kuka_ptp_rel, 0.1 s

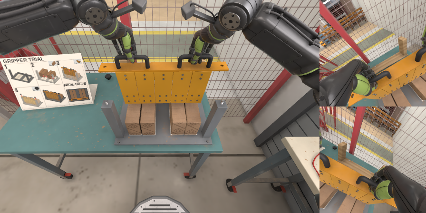R joints 88 37 -66 100 64 -87 62, 556 -120 396, 0 17 -99, 100 -1 0, 0, tips 16 46 122, 22 55 124, 4 48 124, -12 51 121, -27 62 108. L joints 107 37 -90 98 76 -73 67, 558 96 407, 0 -18 -98, -100 2 -1, 7, tips 15 -37 124, 21 -60 125, 4 -58 125, -12 -58 121, -28 -60 109. Torso joints 456. Base. Head 0 50. Camera 106 0 681, 64 0 -77, 0 -100 0

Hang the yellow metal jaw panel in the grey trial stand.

R: PTP_REL {A1 -0.30, A2 1.14, A3 0.46, A4 3.20, A5 0.33, A6 -1.08, A7 1.78}
L: PTP_REL {A1 0.16, A2 1.09, A3 0.30, A4 3.29, A5 -0.30, A6 -0.91, A7 2.11}
L: GRIP(0.0)
